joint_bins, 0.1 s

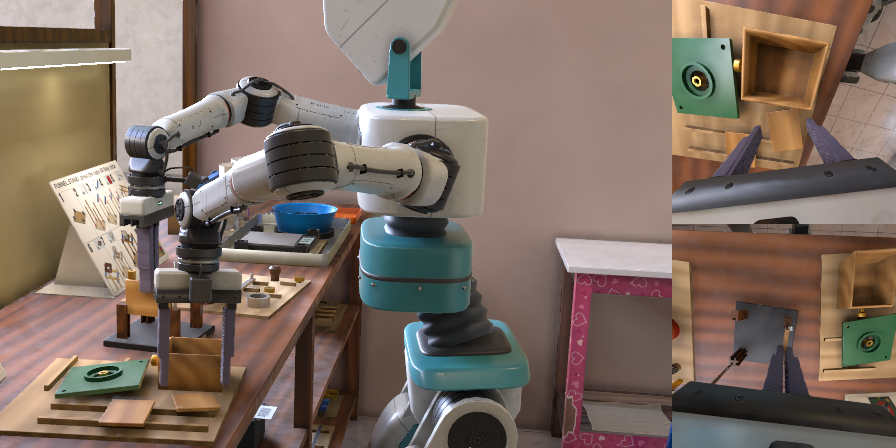R joints 105 2 -113 66 -66 77 73, 520 10 121, 0 0 -100, 24 97 0, 4. L joints 109 56 -124 119 -94 75 -14, 393 290 51, 1 12 -99, -97 -26 -4, 82. Torso joints 321. Base. Camera 180 1709 573, 0 -98 -19, -100 -1 3

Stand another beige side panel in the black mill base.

125 128 126 130 125 124 130 1 125 127 127 127 125 125 128 164 128 128 128 128
